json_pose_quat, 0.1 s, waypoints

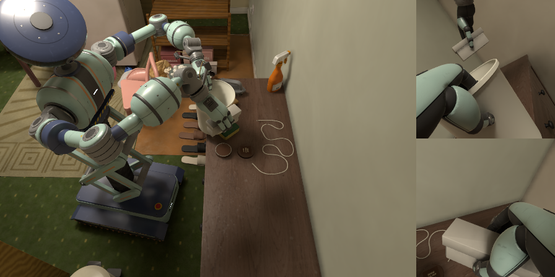R 671 -79 317, 18 28 -94, 79 -61 -4, 27, tips 15 25 124, 21 68 125, 4 68 125, -13 67 121. L 532 161 210, 23 -39 -89, -47 76 -45, 0, tips 15 -40 123, 21 -57 124, 4 -50 124, -13 -51 121. Camera 769 -703 1043, -15 59 -80, 98 21 -3
{"right": {"position": [0.671, -0.079, 0.317], "rotation": [0.090, -0.887, -0.430, -0.143], "gripper": 0.027, "thumb": [0.015, 0.025, 0.124], "index": [0.021, 0.068, 0.125], "middle": [0.004, 0.068, 0.125], "ring": [-0.013, 0.067, 0.121]}, "left": {"position": [0.532, 0.161, 0.210], "rotation": [0.056, -0.266, 0.935, -0.226], "gripper": 0.000, "thumb": [0.015, -0.040, 0.123], "index": [0.021, -0.057, 0.124], "middle": [0.004, -0.050, 0.124], "ring": [-0.013, -0.051, 0.121]}}

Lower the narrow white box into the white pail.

{"right": {"position": [0.636, 0.015, 0.327], "rotation": [0.112, -0.834, -0.525, -0.123], "gripper": 0.013, "thumb": [0.013, 0.040, 0.120], "index": [0.021, 0.059, 0.123], "middle": [0.004, 0.063, 0.124], "ring": [-0.012, 0.064, 0.120]}, "left": {"position": [0.532, 0.162, 0.212], "rotation": [0.060, -0.270, 0.934, -0.227], "thumb": [0.012, -0.058, 0.115], "index": [0.020, -0.046, 0.119], "middle": [0.005, -0.040, 0.119], "ring": [-0.012, -0.048, 0.120]}}
